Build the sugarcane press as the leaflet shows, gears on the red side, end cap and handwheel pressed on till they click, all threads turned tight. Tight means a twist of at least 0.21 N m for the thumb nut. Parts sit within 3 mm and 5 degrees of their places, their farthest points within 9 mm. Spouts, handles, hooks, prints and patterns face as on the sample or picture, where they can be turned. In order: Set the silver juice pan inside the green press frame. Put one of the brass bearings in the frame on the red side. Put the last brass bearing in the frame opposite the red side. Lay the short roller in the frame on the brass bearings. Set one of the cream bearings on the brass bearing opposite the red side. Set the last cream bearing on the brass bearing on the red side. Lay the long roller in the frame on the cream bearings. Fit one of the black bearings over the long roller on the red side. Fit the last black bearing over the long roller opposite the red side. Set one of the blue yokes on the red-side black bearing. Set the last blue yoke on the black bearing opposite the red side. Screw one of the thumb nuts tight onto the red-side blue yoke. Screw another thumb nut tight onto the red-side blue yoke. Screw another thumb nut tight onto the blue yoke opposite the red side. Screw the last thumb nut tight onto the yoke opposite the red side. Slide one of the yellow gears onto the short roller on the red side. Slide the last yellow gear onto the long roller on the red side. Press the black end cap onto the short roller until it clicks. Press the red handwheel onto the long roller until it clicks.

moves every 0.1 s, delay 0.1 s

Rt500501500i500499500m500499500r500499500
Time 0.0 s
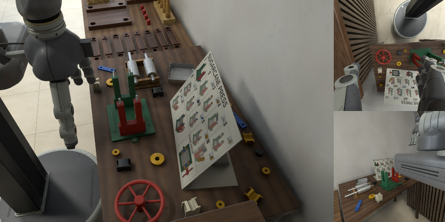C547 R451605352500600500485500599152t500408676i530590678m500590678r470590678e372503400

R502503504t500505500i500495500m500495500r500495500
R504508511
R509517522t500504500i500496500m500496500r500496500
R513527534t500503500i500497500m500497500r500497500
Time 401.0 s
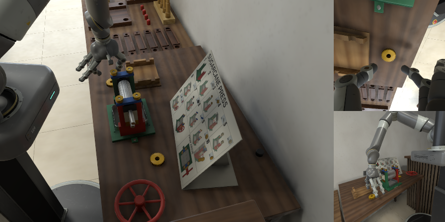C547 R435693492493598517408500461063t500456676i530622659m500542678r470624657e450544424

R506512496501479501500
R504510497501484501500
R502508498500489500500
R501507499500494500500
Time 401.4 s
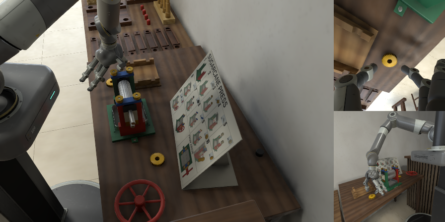C547 R437698491486598515425500434063t500456676i530622659m500542678r470624657e461554420

R501505499
R501502499500500500500
hold
R499500500
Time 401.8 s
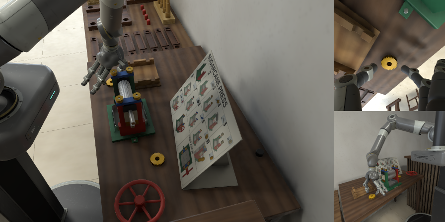C547 R437700490485598514429500429063t500456676i530622659m500542678r470624657e463556420

hold
R500500500
R500501500
R499505501
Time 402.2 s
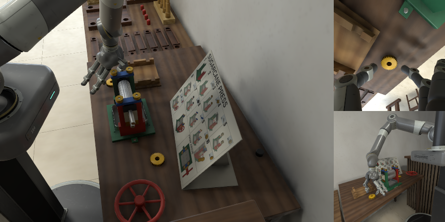C547 R437701490486598514429500430063t500456676i530622659m500542678r470624657e463556420

R498510501
R497512502
R497512502
R498509501
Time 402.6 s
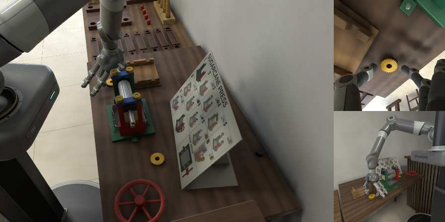C547 R436705491485598514429500430063t500456676i530622659m500542678r470624657e462559422

R500505500501500500500
R500503500
R499503500
hold
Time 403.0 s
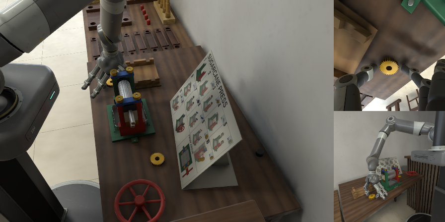C547 R436707491485598515429500430063t500456676i530622659m500542678r470624657e462561424

hold
hold
Rt500505500i500503498m500495500
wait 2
Rt500505500m500495500
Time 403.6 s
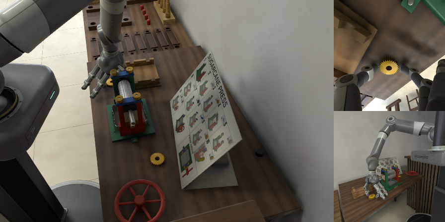C547 R436707491485598515429500429061t500457676i530623658m500541678r470624657e462561424

Rt500505500
Rt500505500m500495500
Rt500505500
Rt500505500m500495500
Rt500505500
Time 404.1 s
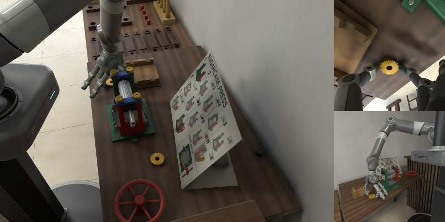C547 R436707492486598515429501430049t500463676i530625657m500535678r470624657e462561424

Rt500501500m500500501
Rt500508498i500497503m500488497r500497502
Rt500516495i500493506m500476493r500494505
Rt500522493i500493506m500467489r500493506
Ri500492506m500470489r500492506
R500499499t500522493i500492506m500469489r500492506
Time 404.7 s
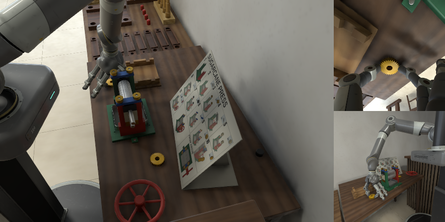C547 R436707492486598515429501430044t500465675i530619662m500533677r470620661e462561424

R500497499499502500500i500492506r500492506
R501483498497507498500i500492505r500492505
R501463497494515496500i500492505r500492505e474461502
R502449495492522494500i500492505r500492505e467451499
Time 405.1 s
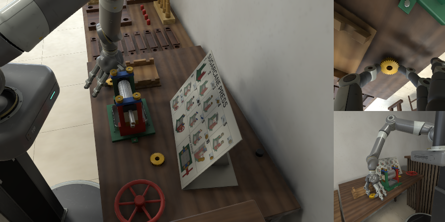C547 R436705491487598514426500433044t500466675i530610668m500533677r470610668e460557424

R503445492490526494500i500492505r500492505e467453494
R505445489489527495500i500492504r500492504
R506447487489527496500
R506450484488527497500
